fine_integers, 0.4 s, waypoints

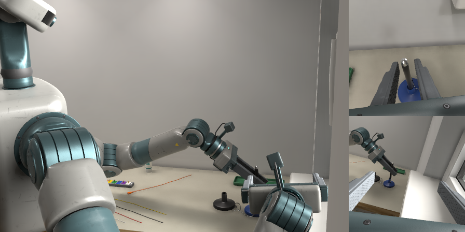R 531 -297 274, 64 75 -17, 77 -63 8, 128. L 740 26 96, 62 -48 -62, -62 -79 -1, 31. Camera -123 -1031 697, 45 85 -27, 88 -48 -3
53118,-29700,27375,-18563,-9610,-16209,12800,74005,2642,9630,24614,-8524,11895,3115

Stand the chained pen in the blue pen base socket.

53094,-29700,27387,-18562,-9625,-16220,12800,71404,4638,12243,24635,-8522,11874,6371
